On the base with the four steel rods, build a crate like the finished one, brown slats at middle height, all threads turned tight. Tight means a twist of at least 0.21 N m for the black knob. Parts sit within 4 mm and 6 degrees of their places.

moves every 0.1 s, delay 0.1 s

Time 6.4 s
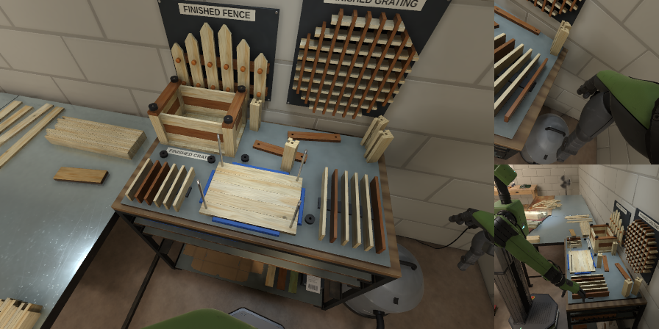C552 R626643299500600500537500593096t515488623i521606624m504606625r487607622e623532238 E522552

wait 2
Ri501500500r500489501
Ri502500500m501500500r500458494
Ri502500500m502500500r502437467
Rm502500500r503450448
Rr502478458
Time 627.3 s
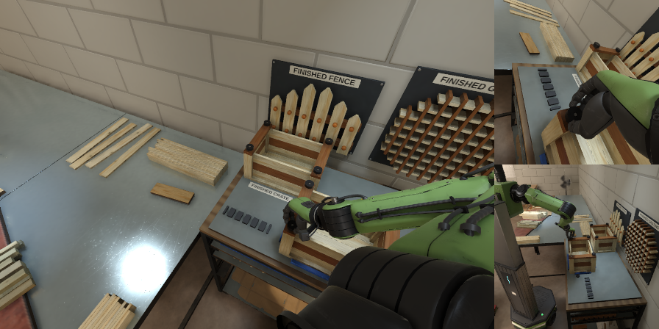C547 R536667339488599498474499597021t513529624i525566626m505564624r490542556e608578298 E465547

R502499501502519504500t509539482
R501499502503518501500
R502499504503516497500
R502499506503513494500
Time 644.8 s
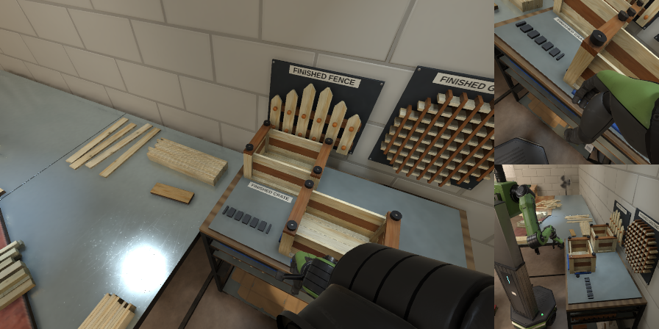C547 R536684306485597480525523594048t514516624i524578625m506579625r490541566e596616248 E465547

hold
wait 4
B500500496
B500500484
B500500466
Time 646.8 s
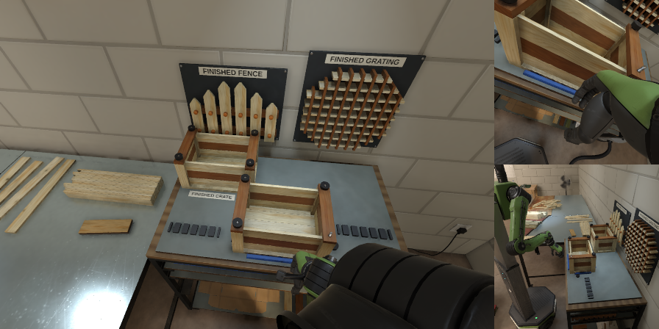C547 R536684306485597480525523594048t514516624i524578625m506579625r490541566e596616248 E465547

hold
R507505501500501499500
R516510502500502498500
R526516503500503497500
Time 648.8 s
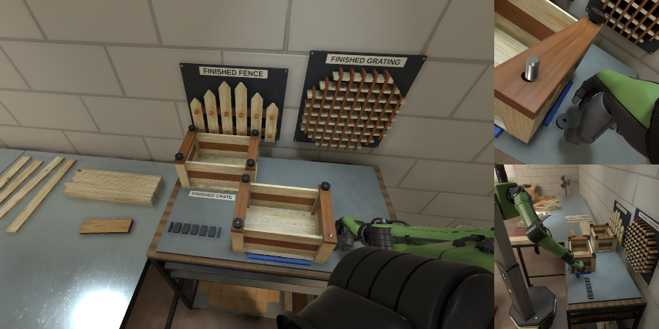C547 R581697342488599495506506600048t514516624i524578625m506579625r490541566e609593279 E465547

R497510500502500501500
R498507500501500500500
R499506500501500500500
hold
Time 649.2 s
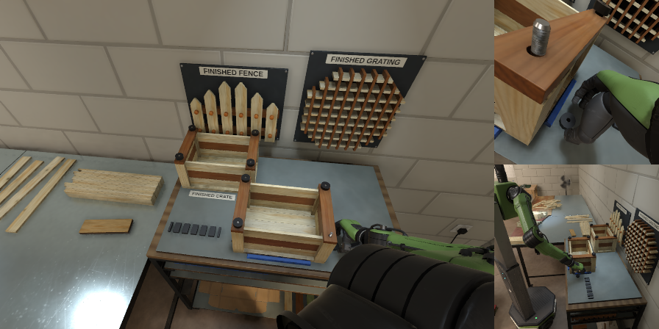C547 R581702342487599498505503600048t514516624i524578625m506579625r490541566e608599275 E465547

hold
hold
R499504501
R499508501501501500500
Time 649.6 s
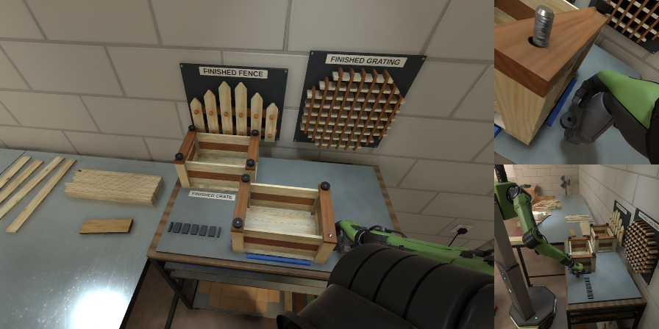C547 R581702343487599498505503600048t514516624i524578625m506579625r490541566e607600275 E465547

R499511500501501500500
R499511500501500500500
R500512499501500500500
R499510500501500500500
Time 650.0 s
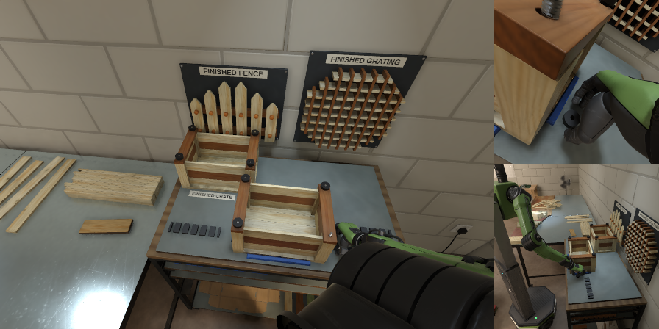C547 R580707343487599500506501600048t514516624i524578625m506579625r490541566e604606272 E465547

R500506500
hold
hold
R500500500t501504500i500496500m500495499
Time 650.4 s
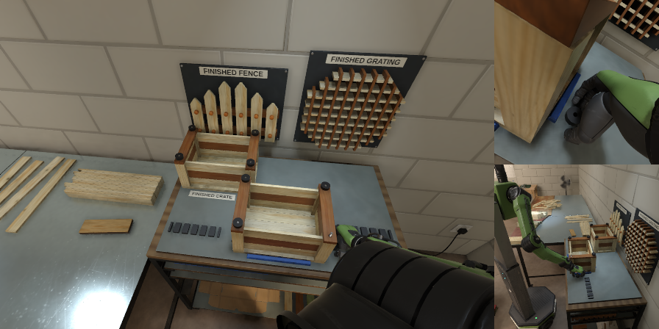C547 R580709343487599501506500600048t514516624i524578625m506579625r490541566e603608271 E465547

Rm500495500
Rt501504500i500495500m500495500
Rt500504500i500496500m500496500
Ri500496500m500495500
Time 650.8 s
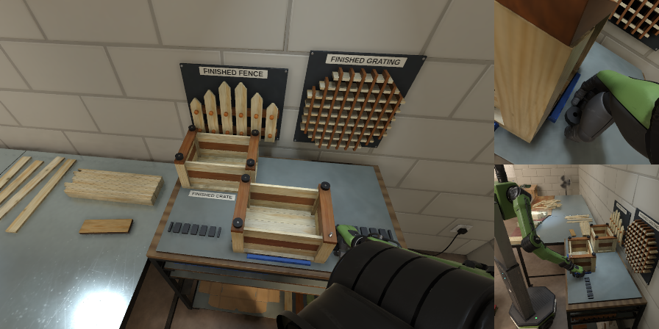C547 R580709343487599501506500600037t515520624i524572625m506573625r490541566e603608271 E465547

Rt500503500i500496500m500495500
Rt500503500i500496500m500495500
Rt500503500i500496500m500495500
Rt500503500i500496500m500495500
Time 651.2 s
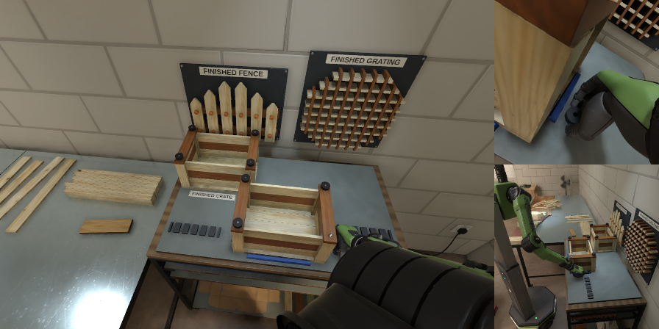C547 R580709343487599501506500600028t515524624i524568625m506566625r490541566e603608271 E465547

Rt500503500i500496500m500495500
Rt500499500i500496500m500501500
Rt500501500i499500500m500499499
Rt500507499i499499500m500497499r500500499
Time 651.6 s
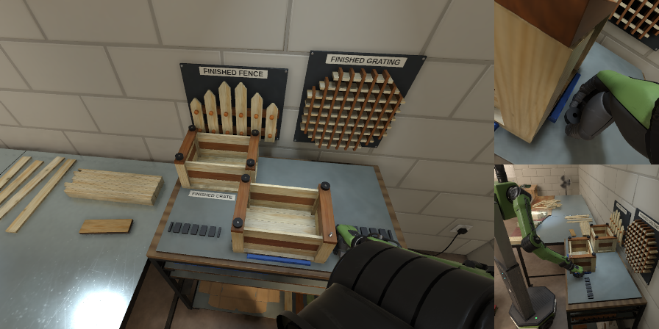C547 R580709343487599501506500600027t515523624i524565625m506565625r490541566e603608271 E465547

Rt501513498i499497499m500494498r500500497
Rt501510498
Rt500510498i500495499m500494498r500500497
Rr500500497
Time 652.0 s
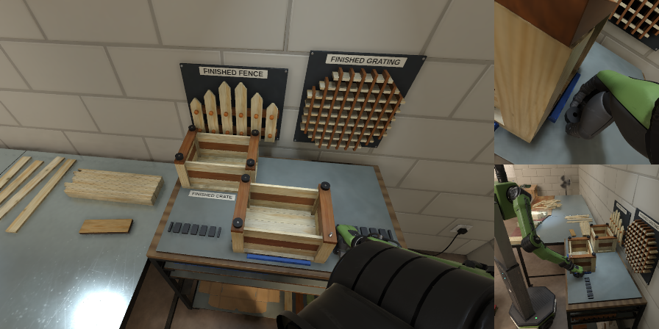C547 R580709343487599501506500600025t515525624i523565625m506564625r490541563e603608271 E465547

hold
Rt500510498r500500497
R500499500t500511498m500493498
R500494500i499495499r500501497
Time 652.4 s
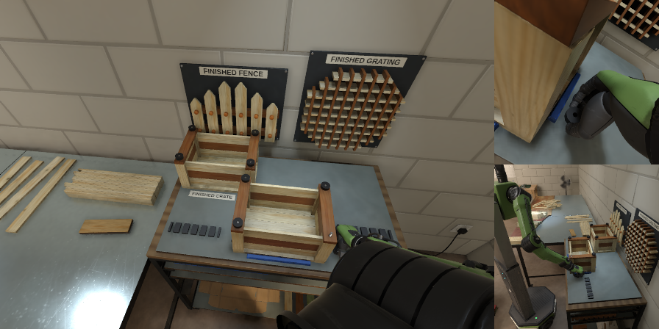C547 R580709343487599501506500600025t515525624i524565626m506564625r490541560e603608271 E465547

R500489501499500500500i499495498r500501497
R502484506499499498500t501512497
R504481512500497497500r500501498
R508478523502495495500
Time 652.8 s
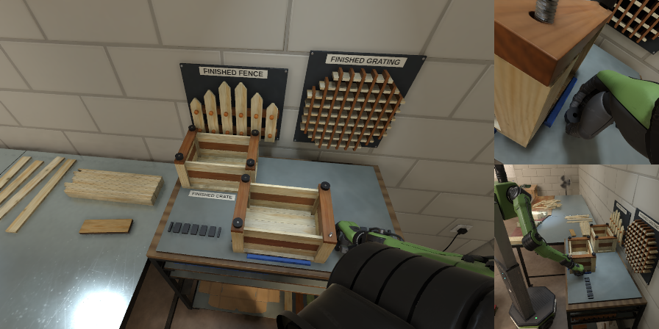C547 R581703345489599500504500600024t515525624i524565625m507564626r490542556e606601276 E465547

R512476533504494493500i499495499
R512473539505493491500t501513497m499493497
R510470542506492490500i499494499
R506467542506492490500
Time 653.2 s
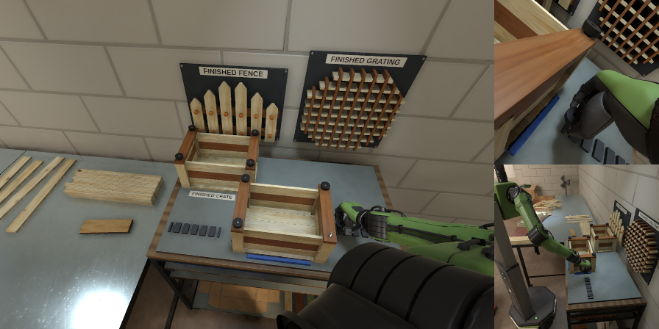C547 R587691361501600507493494600024t516525624i523565625m506564625r490543556e607592287 E465547

R503465541506492491500
R498464540506492491500
R493463540507492491500
R486462537506491492500
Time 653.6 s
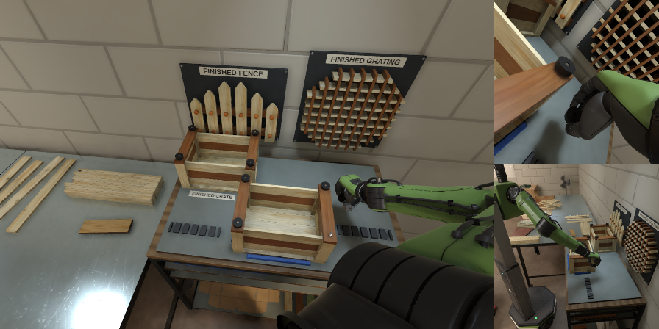C547 R587676379513598516480486597024t516525624i523565626m506564625r490543556e606581298 E465547

R480462532506491492500
R471464526506491493500
R463468517505491495500
R456477502502492498500
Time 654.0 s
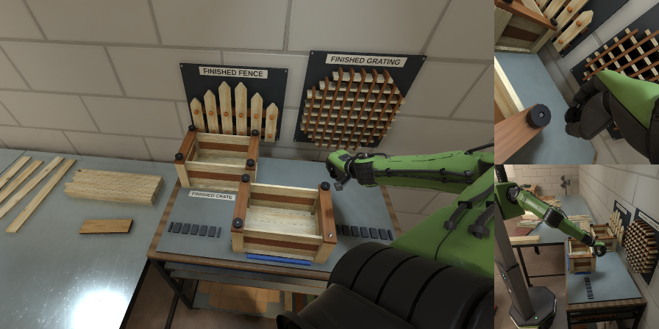C547 R578662390519595525467482593024t516525624i523565626m506564625r490543556e604573306 E465547

R453486488500494501500
R455495475499498504500t500513496
R460502466497501507500
R465506460496503509500
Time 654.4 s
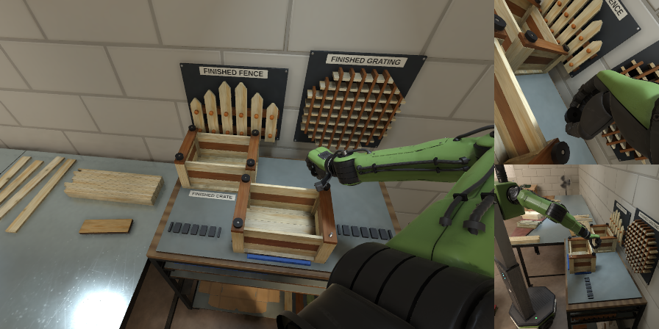C547 R556658381514596525463481591024t515525624i523565626m506564625r490543556e602568310 E465547

R470509457495506511500
R478510459495510512500
R486510464495513511500
R493510471496515509500
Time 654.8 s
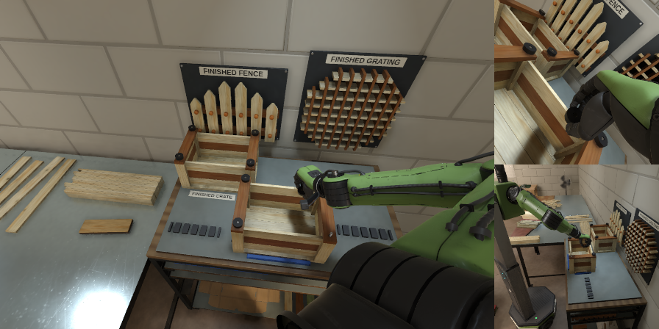C547 R546662364501598517479483596024t515525624i523565626m506564625r490543556e605578302 E465547

R499510478497517508500
R503510483498518507500
R504509486498518505500
R503506488498518504500
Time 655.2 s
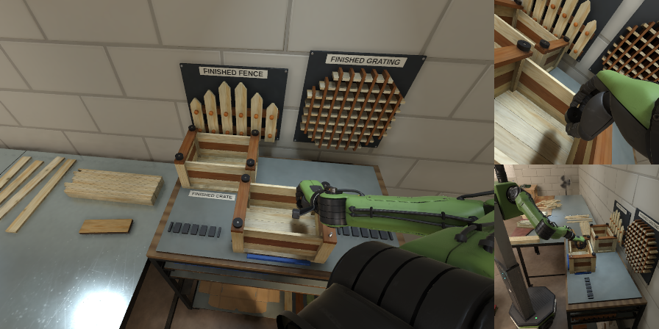C547 R546666356495599514506486599024t515525624i523565626m506564625r490543556e606590292 E465547

R500504488498518504500
R497499488499518503500t499513497
R493493487499518503500
R489486486499518503500
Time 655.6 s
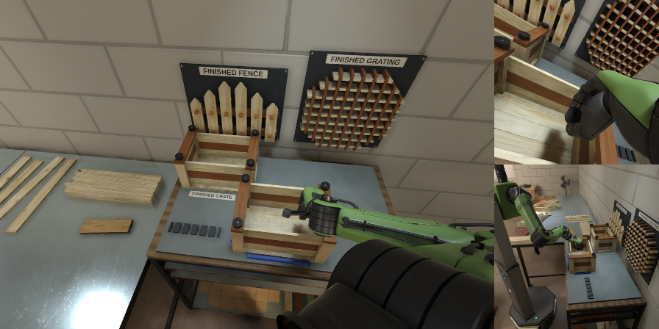C547 R545665351494599514533489594024t514525624i523564625m506564625r490543556e603603284 E465547

R486481485498516502500
R486477485498513502500
R487476486499510501500
R491480489499507501500
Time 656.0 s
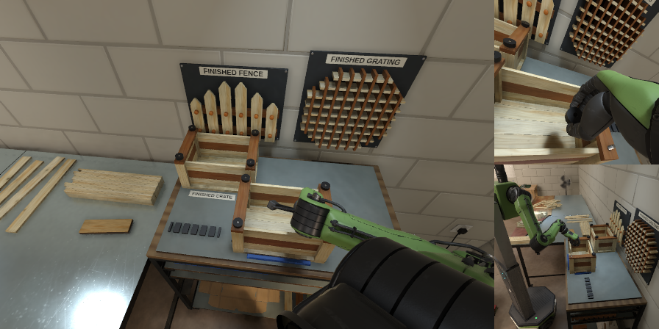C547 R540657345493599513550492586024t514525624i523564625m506564625r490543556e597611282 E465547

R494486492499505501500
R497493496
Rt501513497
R500500500
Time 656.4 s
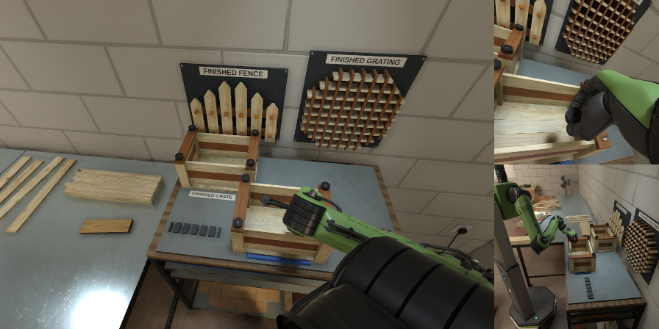C547 R538652342493599513555493583024t514525624i523564625m506564625r490543556e593616282 E465547

hold
B500500499
B500500489
B500500472
R501500499 B500500454
B500500444
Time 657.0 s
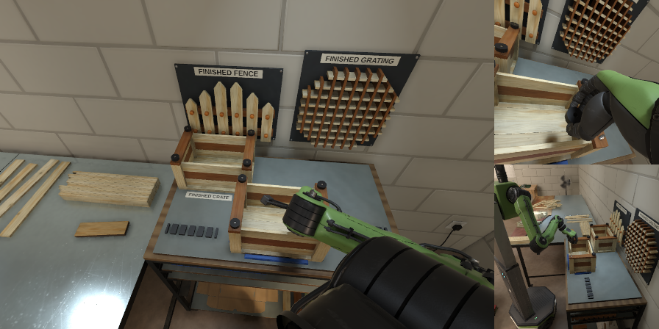C547 R538652342493599513555493583024t514525624i523564625m506564625r490543556e595616280 E465547

B500500442
Rt502513498m500492497 B500500448
B500500462
B500500482
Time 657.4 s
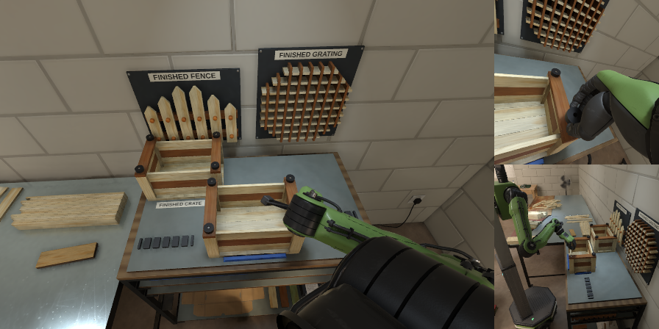C547 R538652342493599513555493583024t515525624i523564625m506564625r490543556e594616281 E465547

hold
R498499501
hold
R500500500
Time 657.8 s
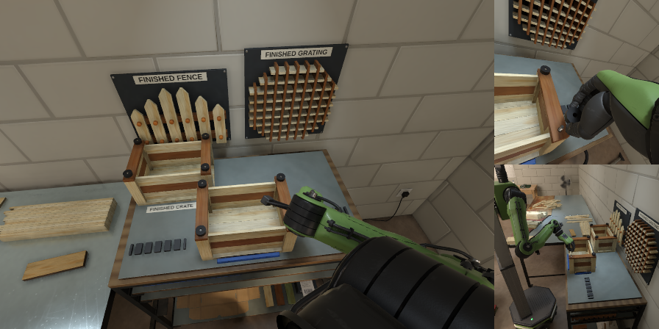C547 R538652342493599513555493583024t515525625i523564625m506564625r490543556e593616282 E465547

hold
hold
hold
R499496500500502500500
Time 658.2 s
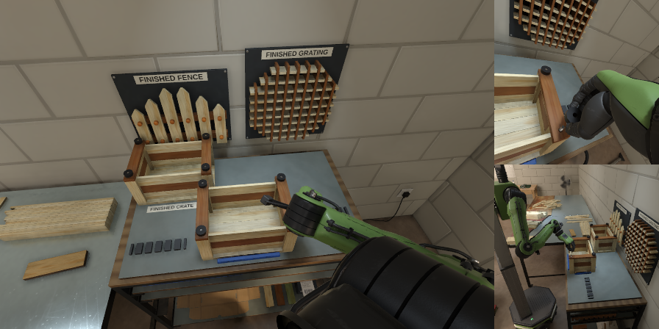C547 R538652342493599513555493583024t515525625i523564625m506564625r490543556e593616282 E465547

R499493500500503499500
R499500501499503500500
R499510501498502501500
R500517500498501502500
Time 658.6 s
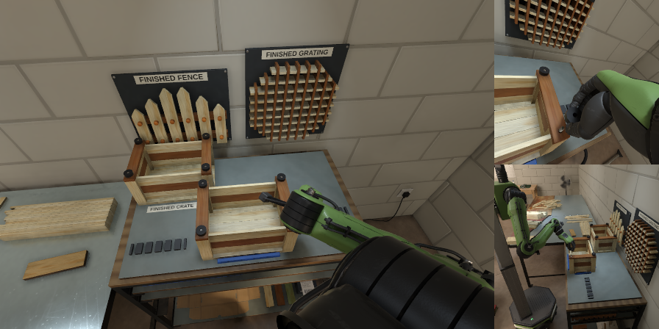C547 R537653343493599512558494581024t515525625i523564625m506564625r490543556e591618282 E465547

R500518500498500502500
R501514500
R500510500499500501500
R499507500499500501500
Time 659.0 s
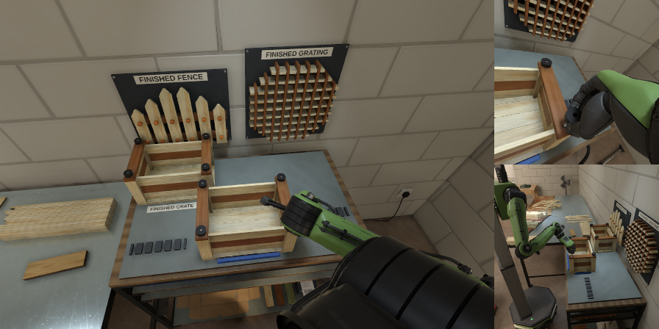C547 R537659343491599509559498581024t515525625i523564625m506564625r490543556e590619279 E465547

R500506499
hold
R500501500
hold
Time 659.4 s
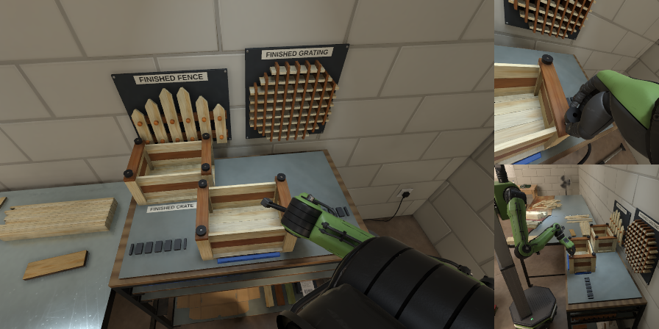C547 R537661343491599509559499581024t515525625i523564625m506564625r490543556e590620278 E465547

hold
R500503500500499500500
R500505500500498501500
R500505499500498501500
R500504500500498500500
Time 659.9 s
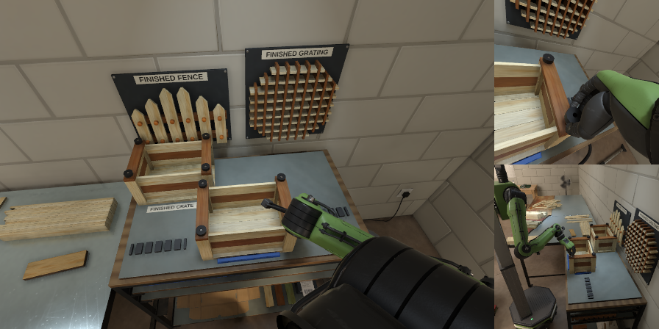C547 R538662343490599508557499582024t515525625i523564625m506564625r490543556e591619277 E465547

R500505500500498500500t500513496i500494498m500493497
R499505500
R500503500500499500500
hold
